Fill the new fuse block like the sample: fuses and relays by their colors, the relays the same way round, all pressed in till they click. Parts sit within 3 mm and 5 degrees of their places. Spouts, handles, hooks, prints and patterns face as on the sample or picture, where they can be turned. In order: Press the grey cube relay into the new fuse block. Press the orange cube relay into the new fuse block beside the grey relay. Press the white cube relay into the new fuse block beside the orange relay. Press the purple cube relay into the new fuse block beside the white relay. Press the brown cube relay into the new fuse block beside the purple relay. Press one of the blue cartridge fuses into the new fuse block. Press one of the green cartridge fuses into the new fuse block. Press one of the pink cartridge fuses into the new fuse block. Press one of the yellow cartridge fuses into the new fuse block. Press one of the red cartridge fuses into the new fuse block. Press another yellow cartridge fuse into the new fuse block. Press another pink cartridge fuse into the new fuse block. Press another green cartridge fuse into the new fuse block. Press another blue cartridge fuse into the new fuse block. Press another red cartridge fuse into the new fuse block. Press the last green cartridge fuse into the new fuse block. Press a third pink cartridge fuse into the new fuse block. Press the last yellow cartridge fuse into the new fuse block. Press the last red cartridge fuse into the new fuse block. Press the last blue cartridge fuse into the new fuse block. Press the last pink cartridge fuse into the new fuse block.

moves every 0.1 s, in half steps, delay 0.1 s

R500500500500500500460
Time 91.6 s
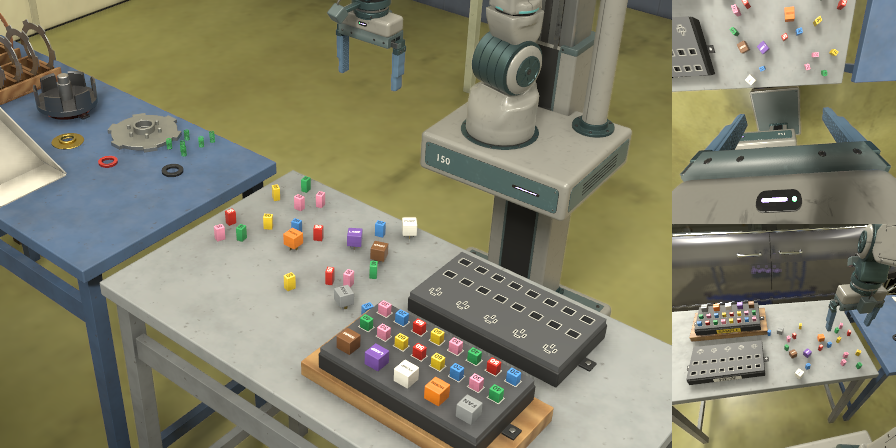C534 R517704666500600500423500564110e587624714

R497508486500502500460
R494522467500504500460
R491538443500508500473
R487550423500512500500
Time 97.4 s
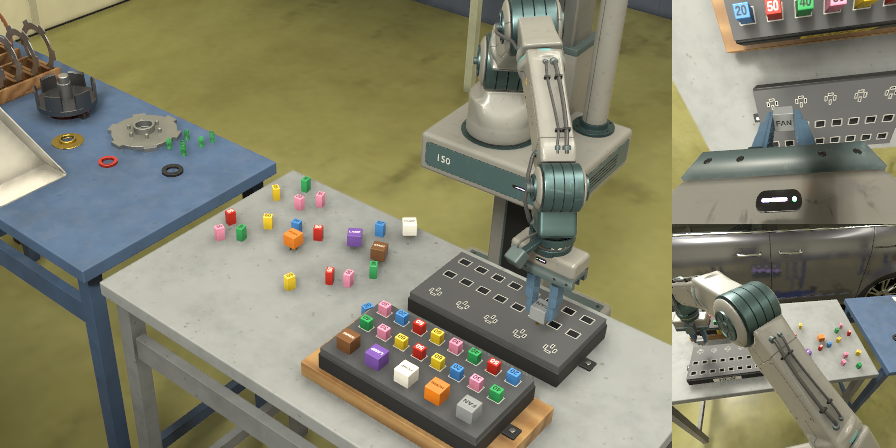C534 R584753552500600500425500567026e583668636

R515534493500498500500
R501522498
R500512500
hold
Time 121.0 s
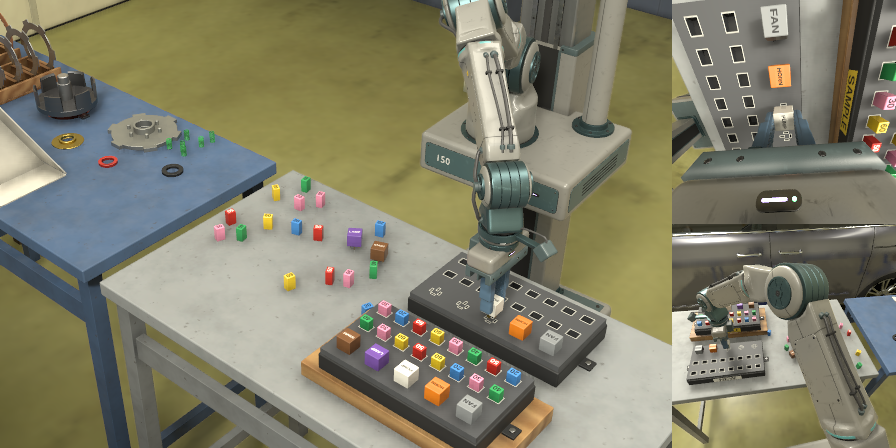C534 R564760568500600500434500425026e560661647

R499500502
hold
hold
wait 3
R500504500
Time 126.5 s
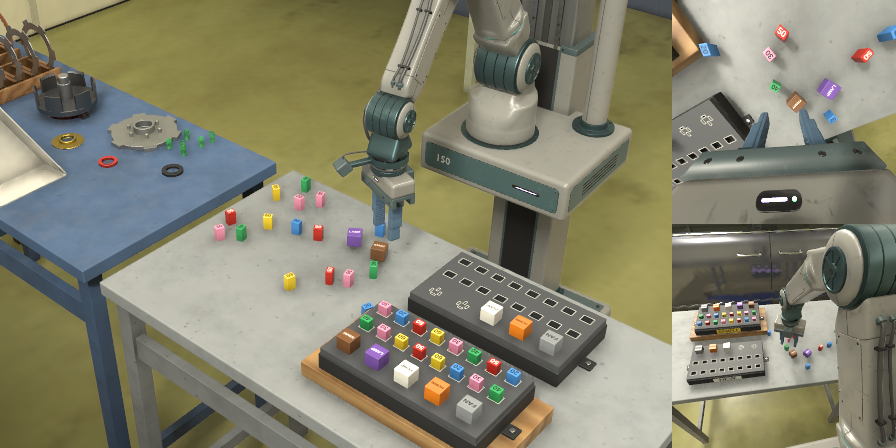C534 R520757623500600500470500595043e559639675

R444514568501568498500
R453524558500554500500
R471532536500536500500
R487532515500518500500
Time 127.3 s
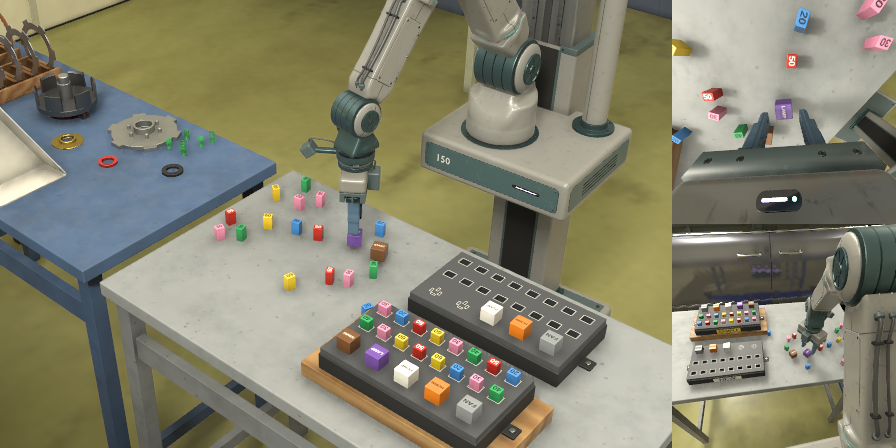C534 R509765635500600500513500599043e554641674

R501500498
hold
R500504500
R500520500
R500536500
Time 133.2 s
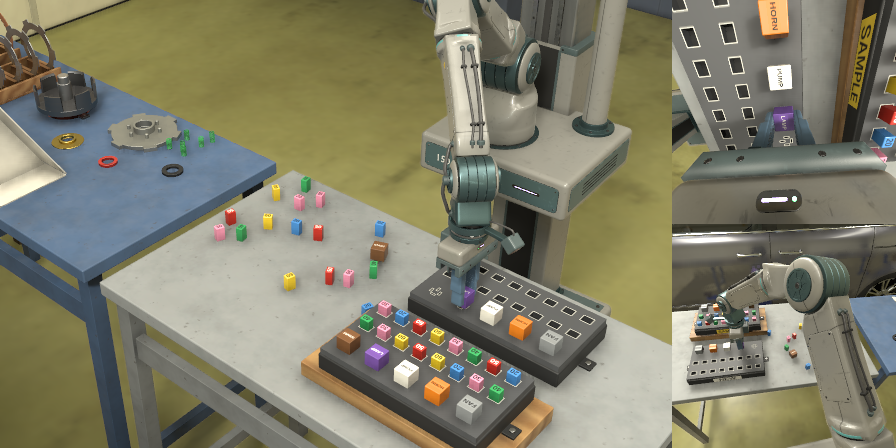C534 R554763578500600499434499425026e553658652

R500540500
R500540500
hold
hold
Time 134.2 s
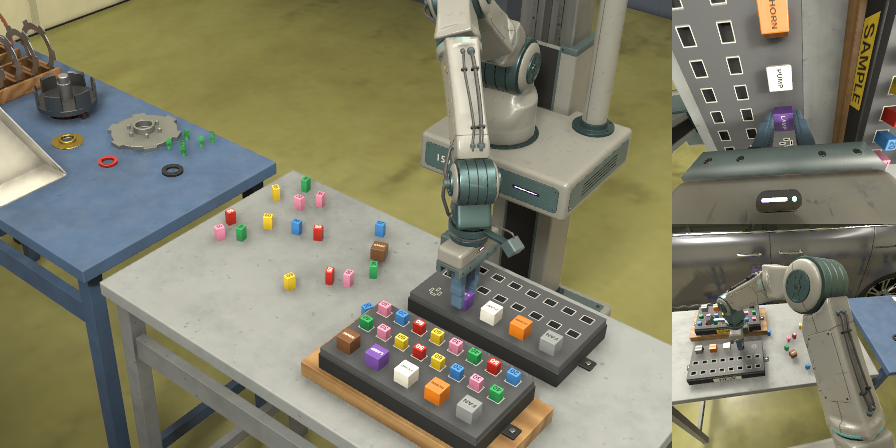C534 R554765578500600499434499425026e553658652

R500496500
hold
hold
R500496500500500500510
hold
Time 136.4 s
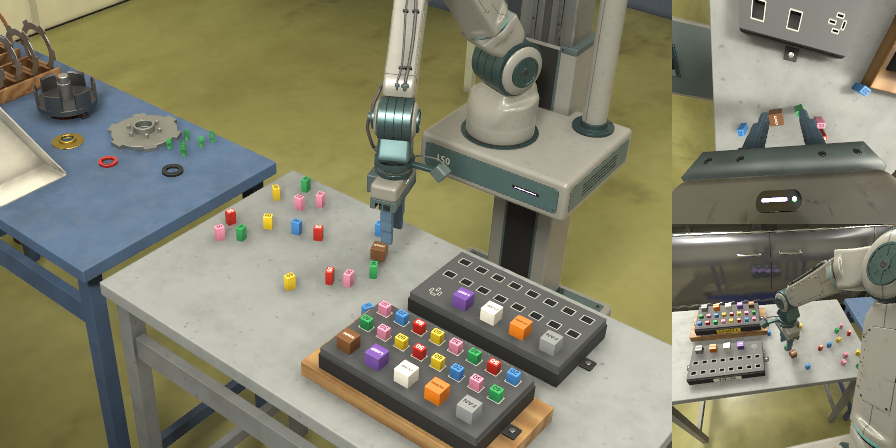C534 R523759620500600500462500407043e541643685

R489532516
R498524503
R499512502502500501500
R500504500
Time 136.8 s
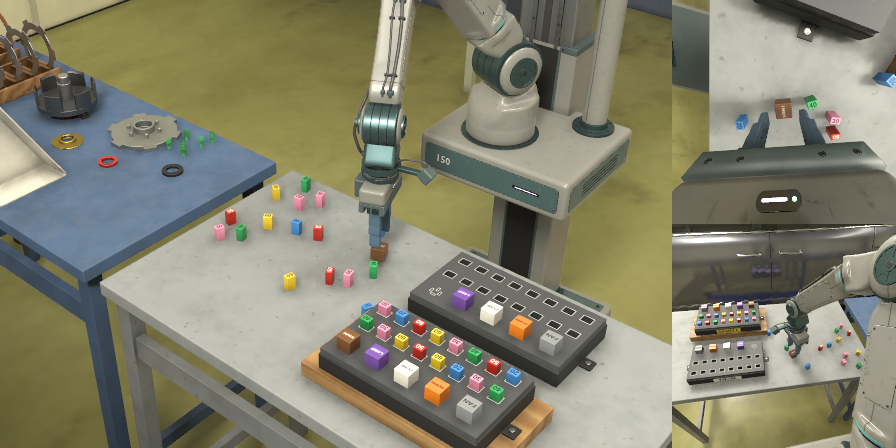C534 R520765624500600500465500406043e539645684

hold
hold
hold
R503518499
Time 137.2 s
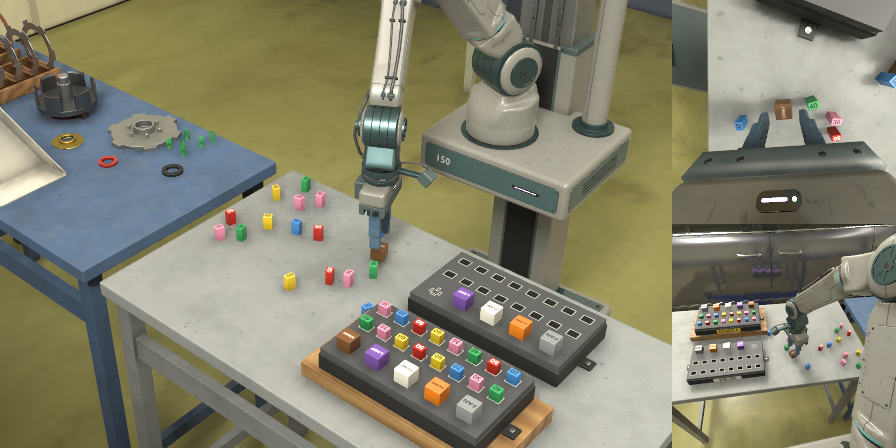C534 R520765624500600500465500406043e539645684

R503538499500498500500
R500540500
R500530500
R500514500
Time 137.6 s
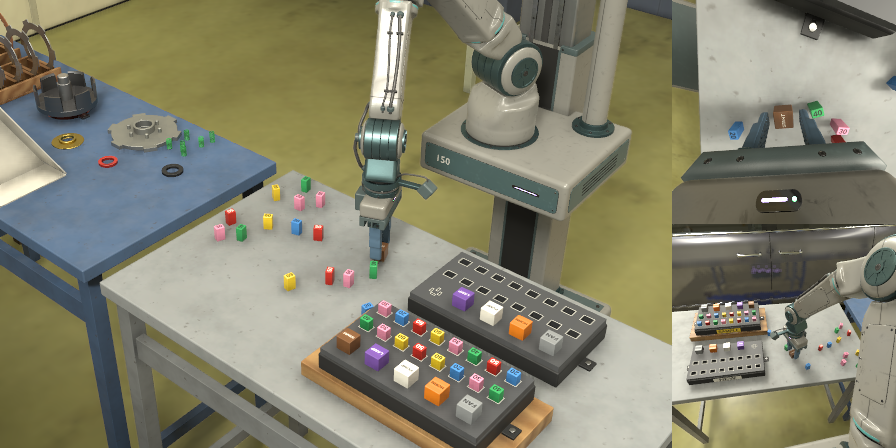C534 R521772624500600500466500406043e537648681

hold
hold
R500500500500500500460
R500500500500500500460
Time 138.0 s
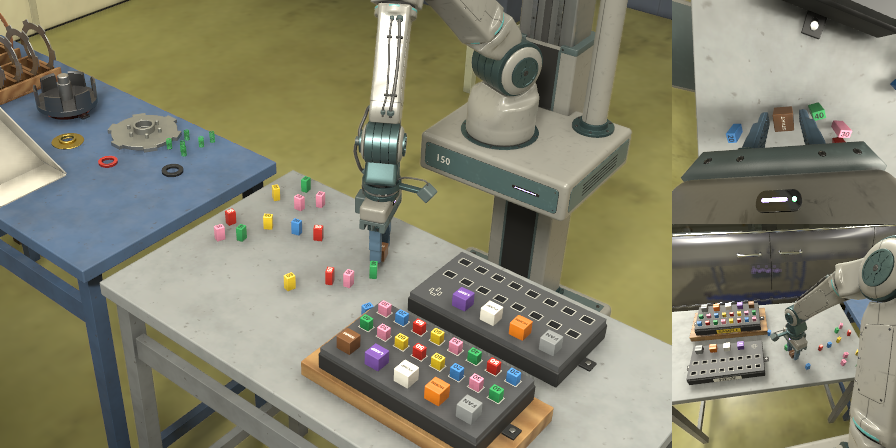C534 R521773624500600500466500406026e536648680

R500500500500500500474
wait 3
R500486500
R500470500500504500500
R503462495500526500500
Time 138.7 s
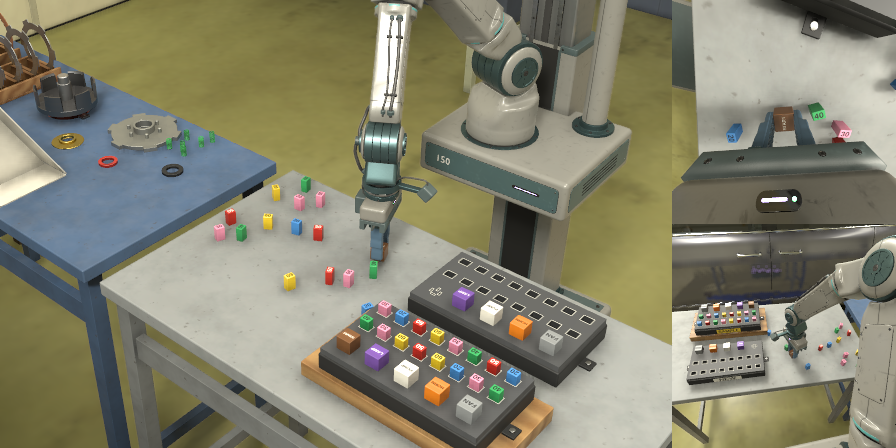C534 R521771624500600500465500406026e538647682

R509464487500550500500
R513472477500564500500
R515478474500572500500
R515482474501574498500
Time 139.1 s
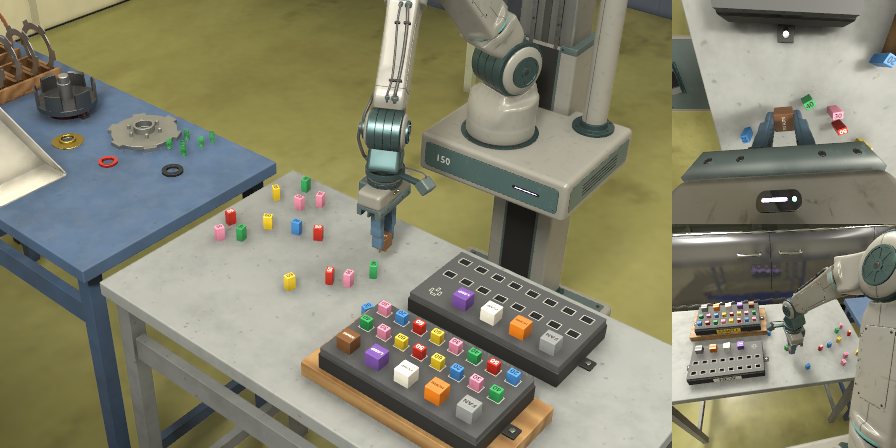C534 R523764620500600500433500426026e544644680

R516484473501574498500
R518488474500574500500
R518490474500576500500
R518492474500576500500
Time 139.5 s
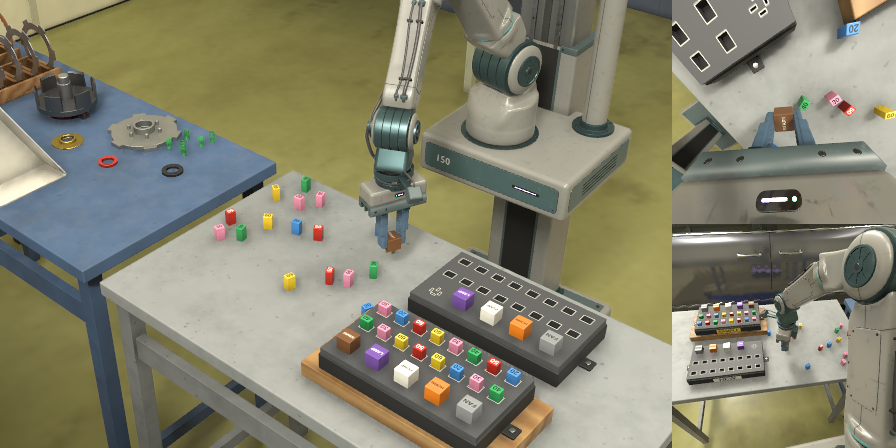C534 R526761615500600500404500472026e551643675

R515492474500574500500
R515492474500574500500
R515492474500576500500
R515492474500576500500
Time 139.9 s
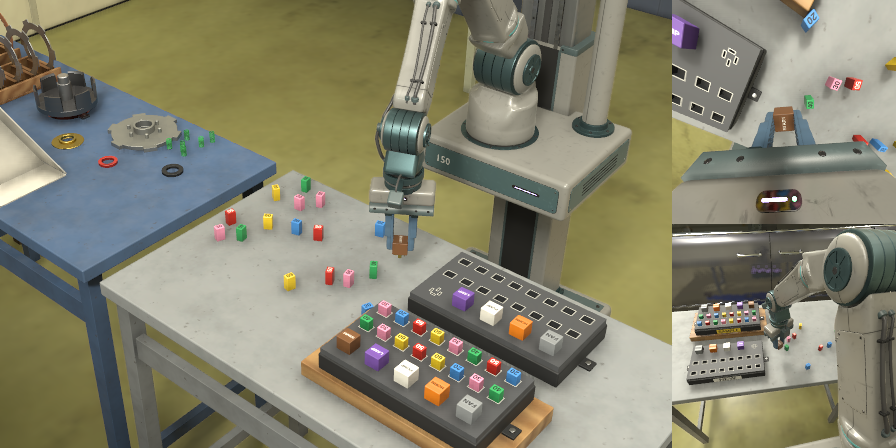C534 R530759609500600500404500527026e556643670

R515492474500574500500e520502482
R516492477500574500500
R514492476500576500500
R515492474500576500500
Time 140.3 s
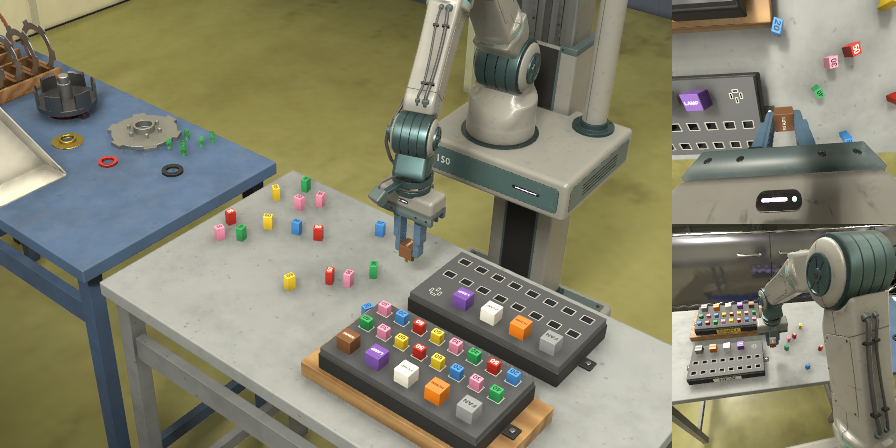C534 R533758604500600500432500574026e561643665

R516492473500574500500
R516492473498574499500
R518492474498576499500
R516492473500576500500
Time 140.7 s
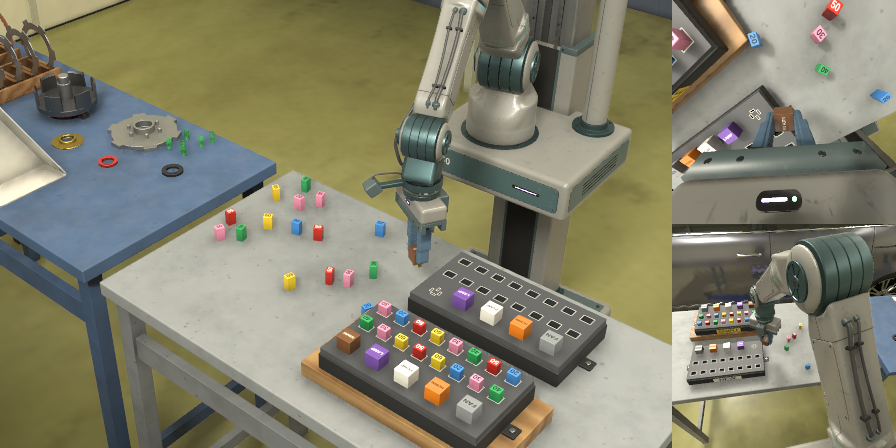C534 R537756598500600500482500598026e567644661

R518494471501576498500
R519496469500574500500
R518500471500572500500
R516504473500566500500
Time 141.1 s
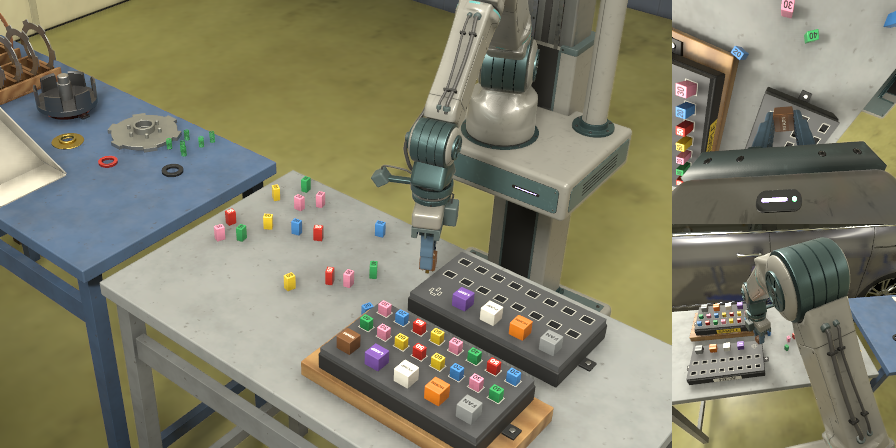C534 R541755591500600500536500593026e573647656

R513512477500554500500
R508520488500534500500
R503524495500518500500
R501520498
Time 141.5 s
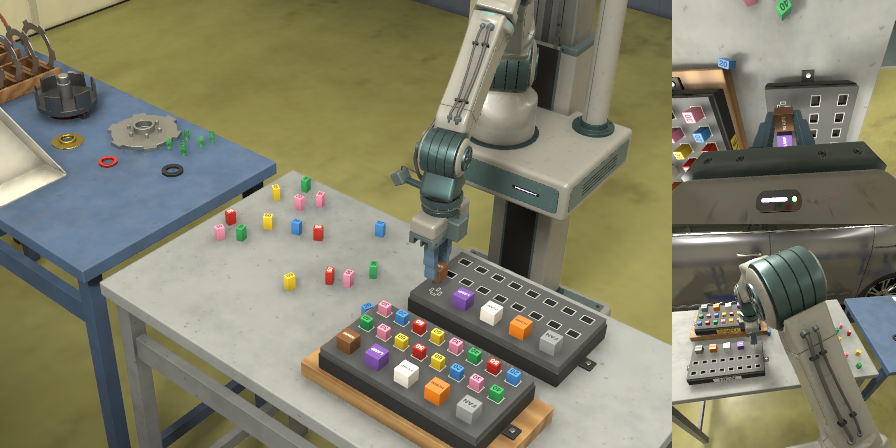C534 R543758587500600500565500576026e576650652

R500510500
hold
hold
R500500500
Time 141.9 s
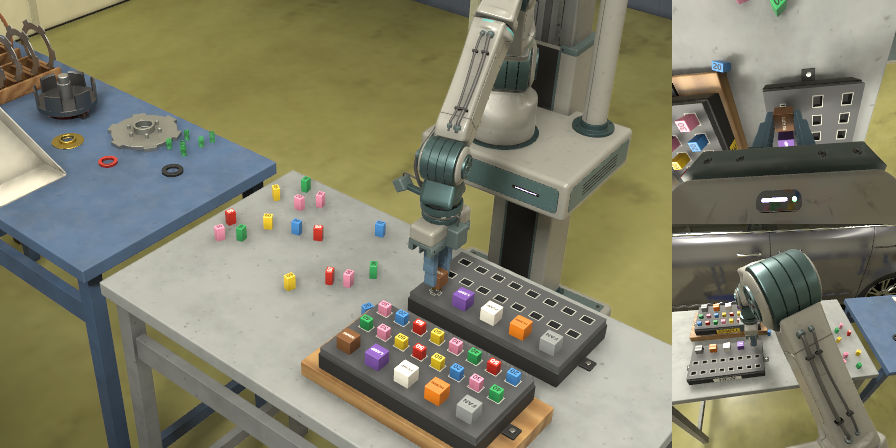C534 R543760587500600500566500575026e576650651

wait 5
R500504500
R498508499
R498510499
R500510500
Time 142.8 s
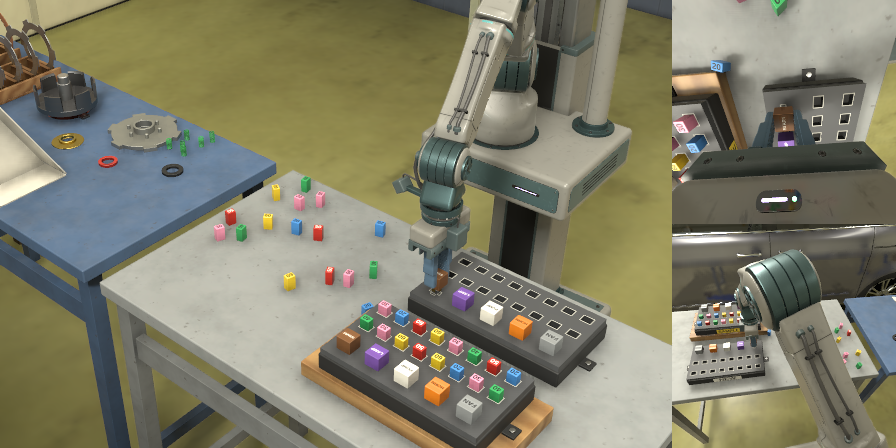C534 R543761587500600500566500575026e576651651

R502512501
R500512500
R500512500
hold
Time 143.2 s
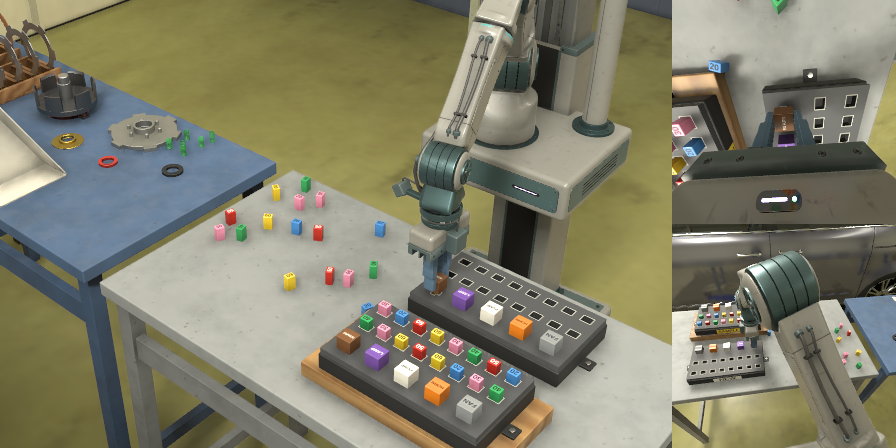C534 R543763587500600500566500575026e575652650

hold
hold
R500516500
R500524500
R500532500
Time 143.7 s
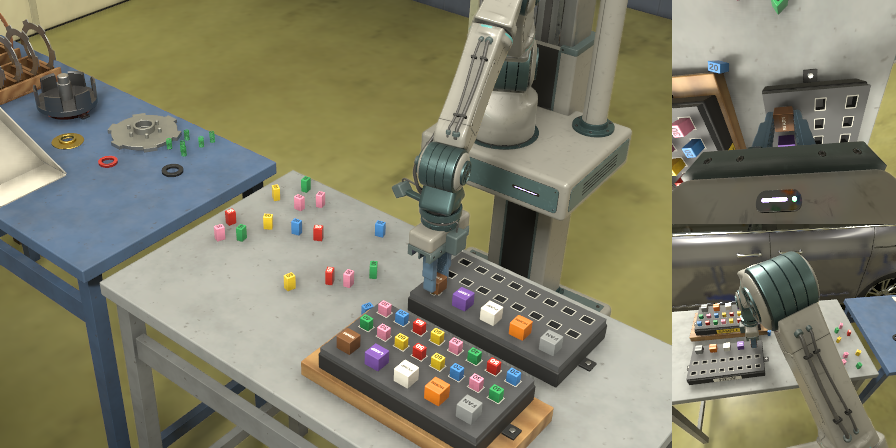C534 R543763587500600500566500575026e575652650

R500538500
R500540500
R500540500
hold
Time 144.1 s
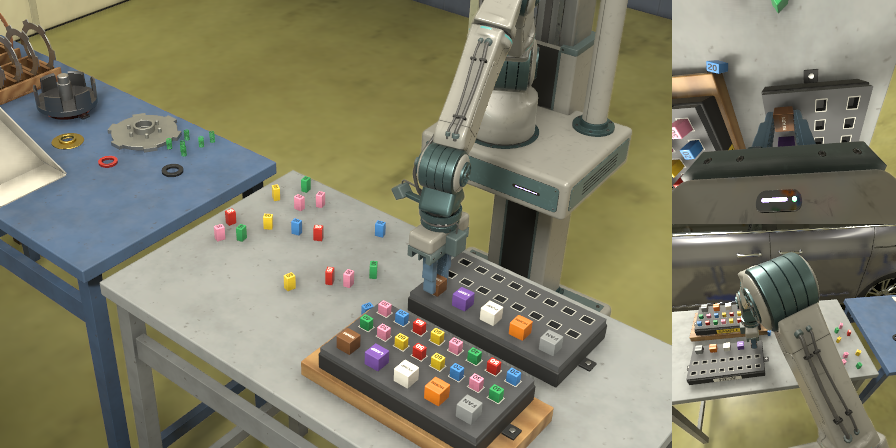C534 R543764587500600500566500575026e575653649

hold
R500522500
R500512500
R500504500
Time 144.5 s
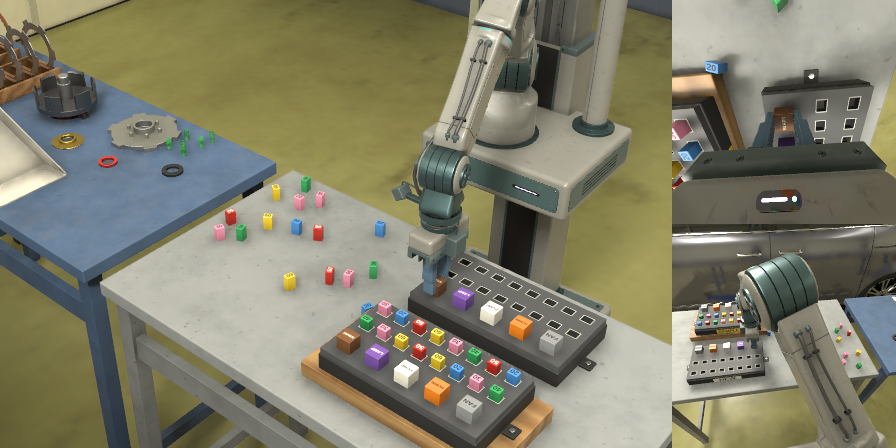C534 R543764587500600500566500575026e575652649

R500498500
R500496500
hold
hold
R500496500502500501510
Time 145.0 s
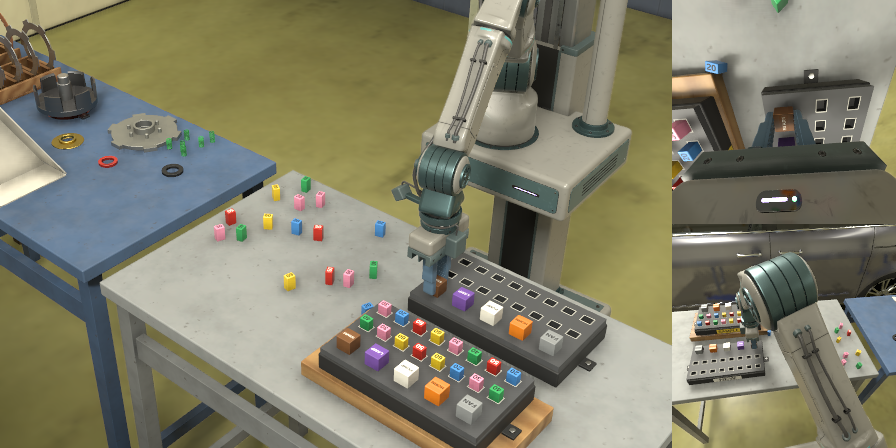C534 R543764587500600500566500575026e575652650

hold
hold
hold
hold
hold
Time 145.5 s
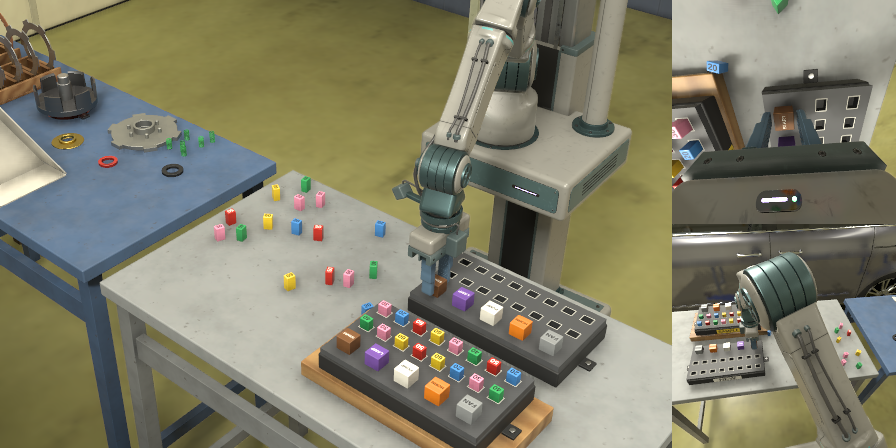C534 R543764587499600501566500575036e576652649

R500480500
R494460501500502500500
R465456495498510499500
R430470488498520499497
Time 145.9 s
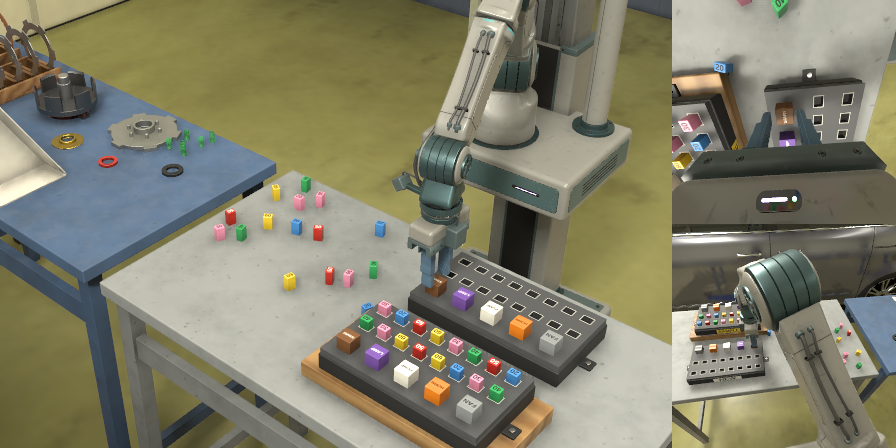C534 R540757587500600500568500573036e575650651

R400494482500530500500
R393514480500534500500
R403530482500530500500
R424536487500522500500
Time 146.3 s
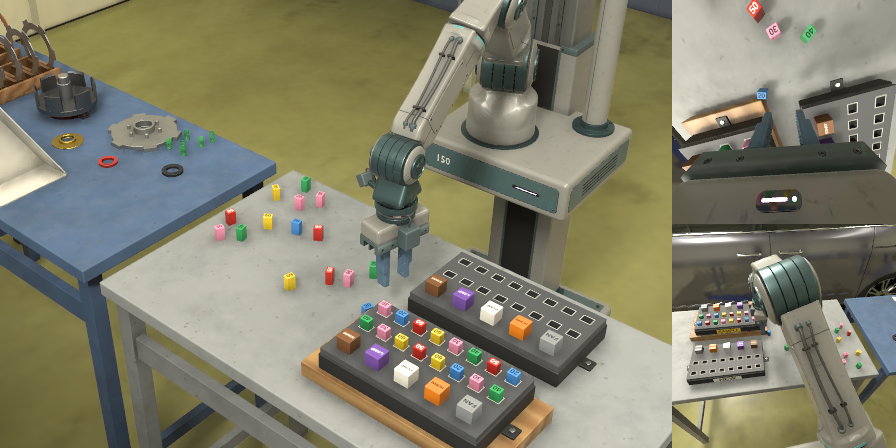C534 R519759583500600500583500556033e565659646

R457538492500514500500
R481534496
R496522499
R500512500
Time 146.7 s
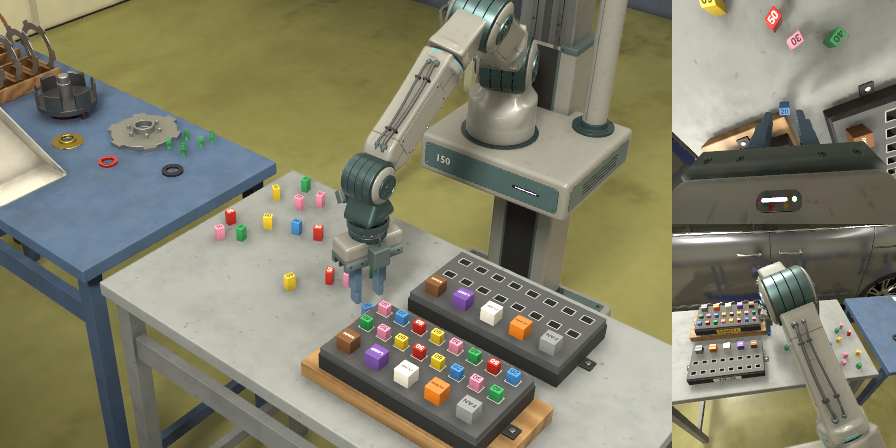C534 R513766582500600501586500551033e561665643

hold
hold
hold
R502516501500504500500
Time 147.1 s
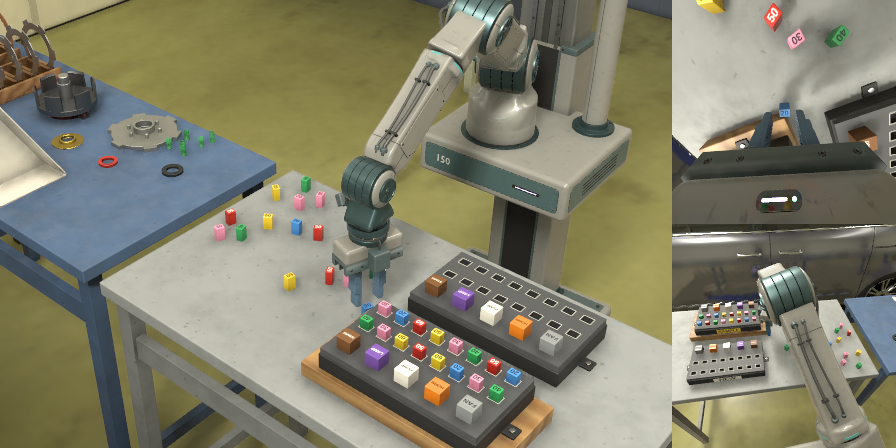C534 R513766582500600500586500551033e561665642

R502532501500506500500
R502534501
R502526501
R502514501
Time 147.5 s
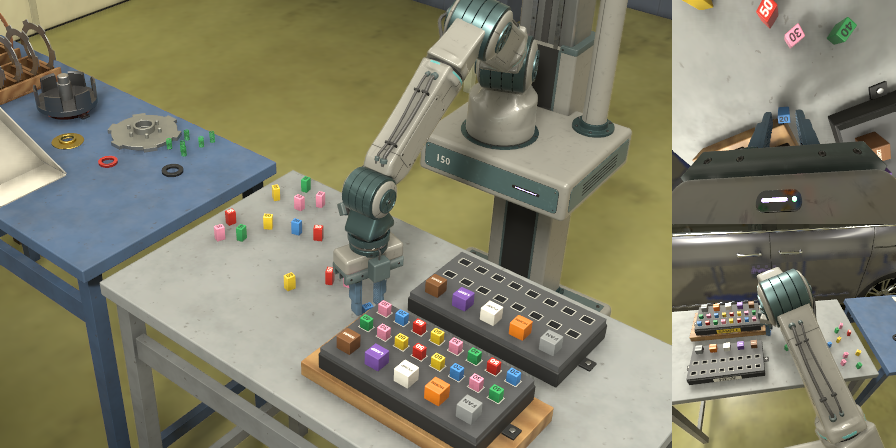C534 R514773582500600500587500549033e561668641

hold
hold
R500500500500500500467
hold
hold
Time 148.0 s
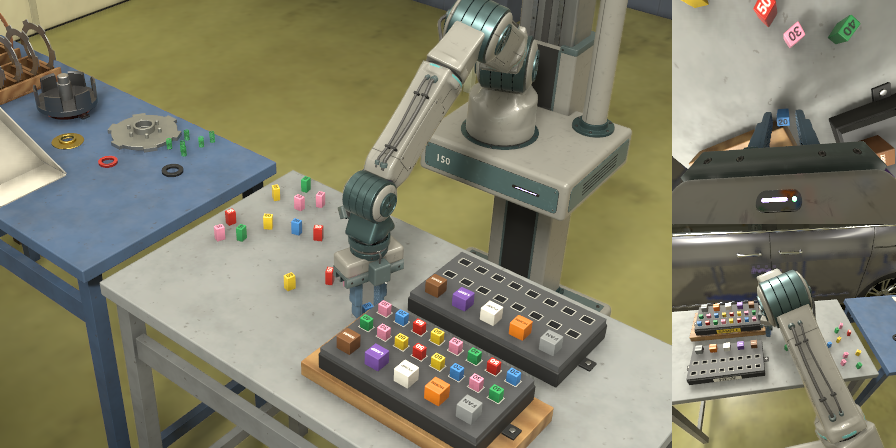C534 R514773582500600500587500549016e561668640

hold
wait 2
R500484500
R503464499500496500500
R522438496497476501500
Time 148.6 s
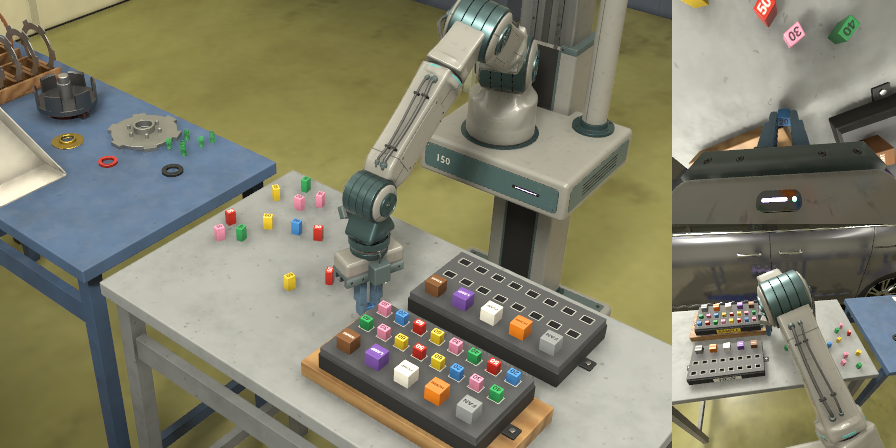C534 R514771582500600500587500549016e561666641

R546426493500452500500
R577430483498432499500
R593448484500424500500
R603466484500422500500
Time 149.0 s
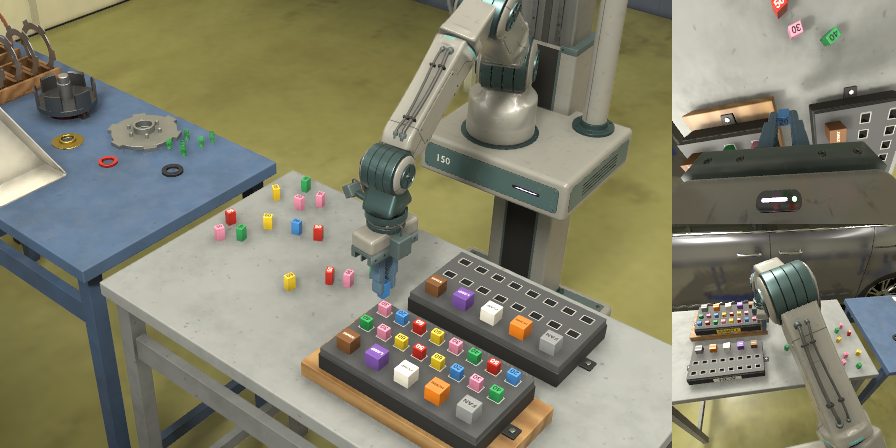C534 R525757580500600500563500578016e568657647

R603478484500420500500
R602486483500420500500
R599488483500422500500
R601490484500422500500
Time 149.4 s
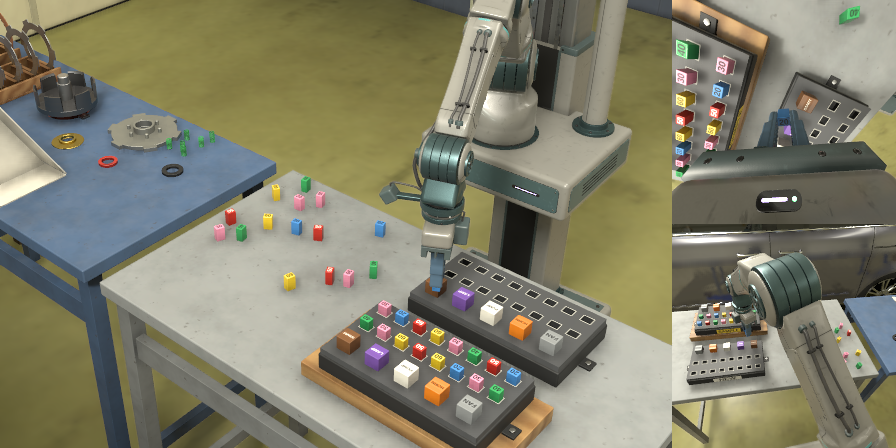C534 R547753576500600500509500600016e574652650

R603490484500422500500
R607494482500422500500
R607502482500424500500
R593518484501434498500
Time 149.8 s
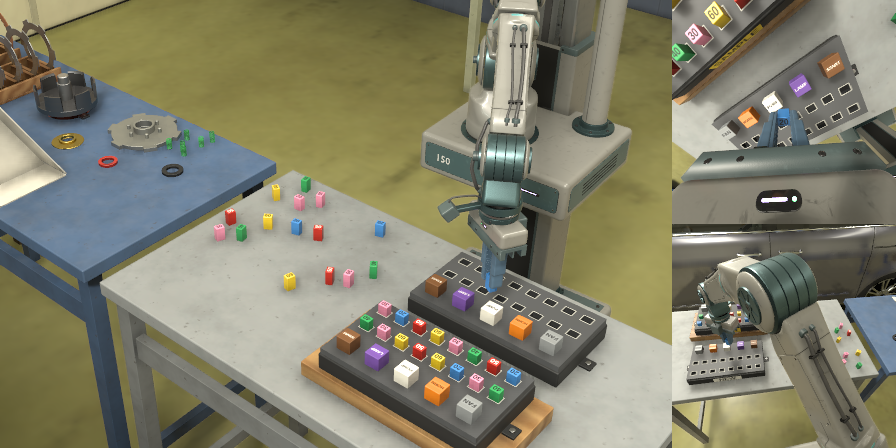C534 R570751572500600500453500588016e580651650

R577532487501446498500
R545538492500466500500
R518536498498484499500
R504524501
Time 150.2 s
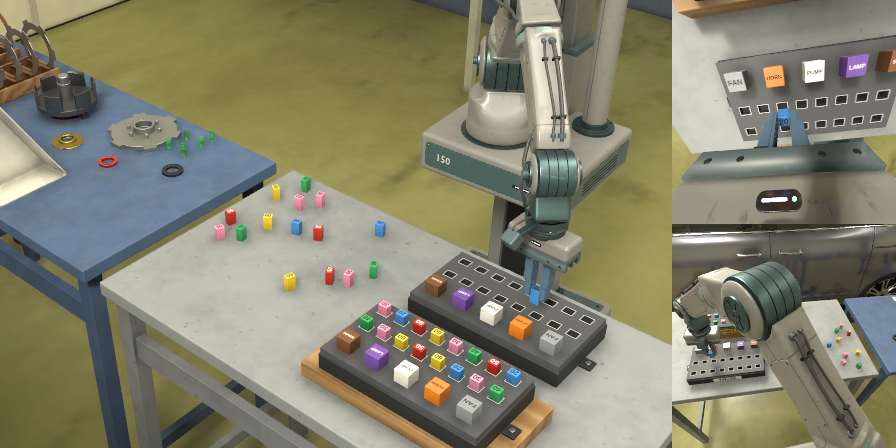C534 R583758570500600500426500567016e582655646

R500512500500500500500
R500504500
Re493502500
hold
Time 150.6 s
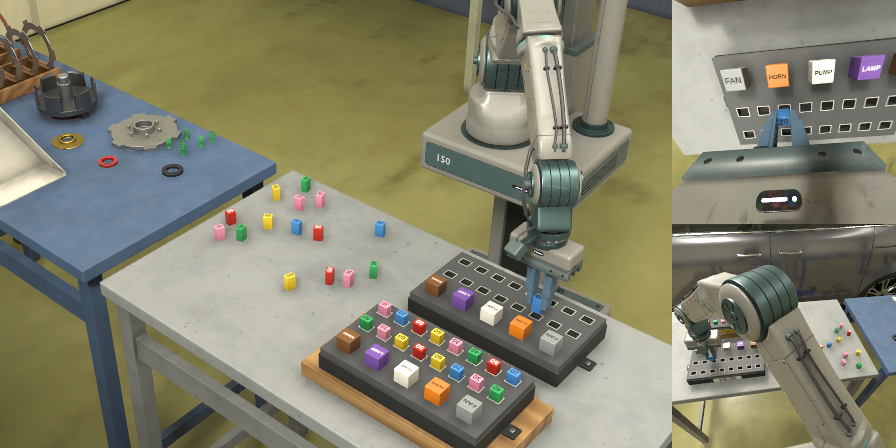C534 R584760570500600500425500566016e582656645

hold
R497506501
R497512501502500501500
R497516501
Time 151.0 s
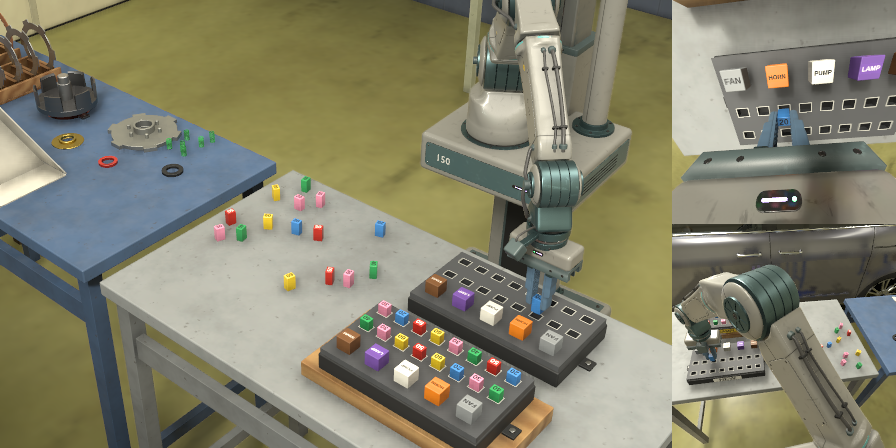C534 R583761570500600500425500567016e581656645

R500516500
R500520500
R497522501
R497522501
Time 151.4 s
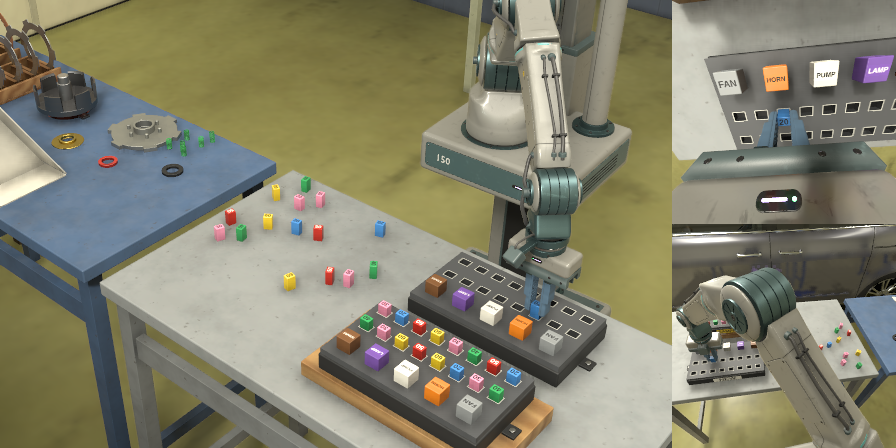C534 R583764570500600501425499566016e581658643

R497524501
hold
hold
hold
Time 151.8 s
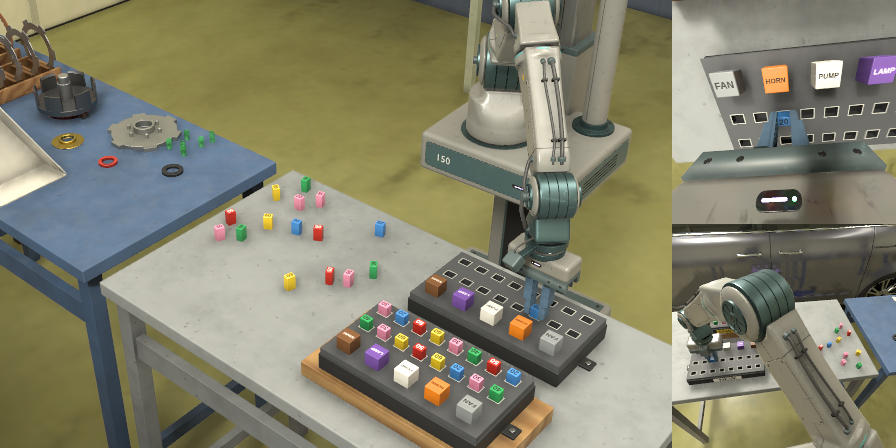C534 R583766570500600501425499566016e581658643

R499506502
R499500502
R499498502
hold
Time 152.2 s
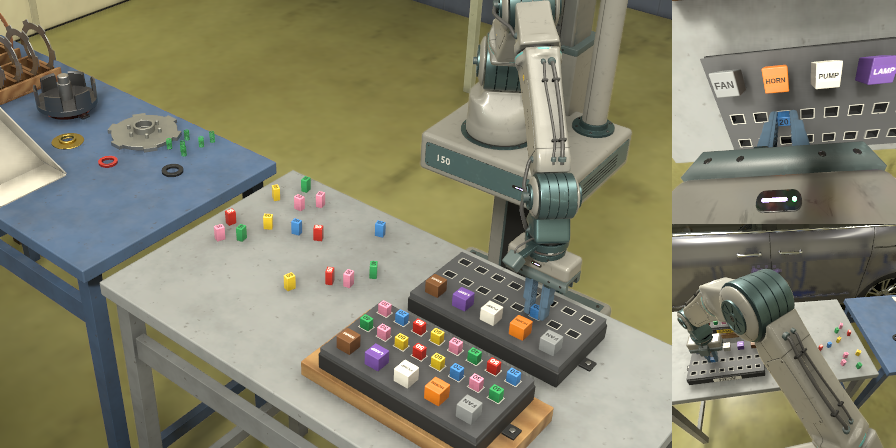C534 R583766570500600501425499566016e581658643

hold
R497498501500500500510
hold
hold
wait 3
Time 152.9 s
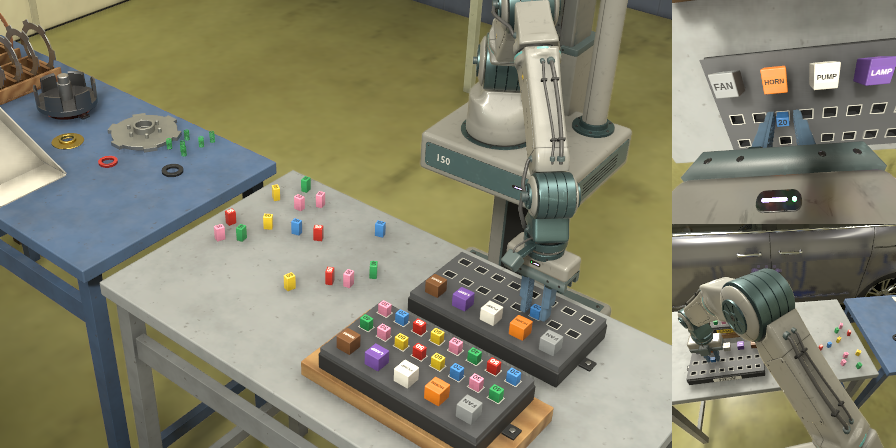C534 R583765570500600501425499567026e581658643

R502482501
R497464505
R477454526499498502500
R454458553500496500503
